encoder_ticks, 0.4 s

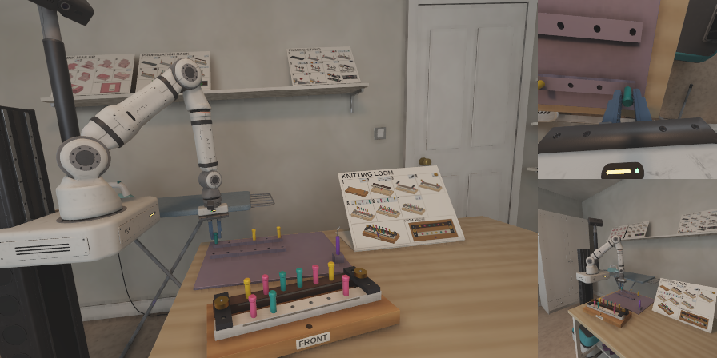R joints -38 46 131 -1 3 117, 352 227 55, 0 0 -100, -98 -22 0, 17. Torso joints 604. Base. Camera 550 -695 406, 2 99 -15, 100 -3 -6
1616,2569,3543,2032,2080,3375,17,604,0,0,2048

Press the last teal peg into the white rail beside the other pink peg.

1615,2559,3546,2034,2086,3375,0,604,0,0,2048
